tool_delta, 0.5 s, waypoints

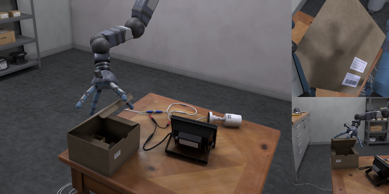R -120 507 910, 17 77 -62, -61 57 55, 150, tips 0 -112 127, 115 0 129, 0 114 129, -114 0 129. Camera 678, 2 44 90, 100 -4 0

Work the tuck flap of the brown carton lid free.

R480453489473521438500t500499499i499500500m500501500r500500500
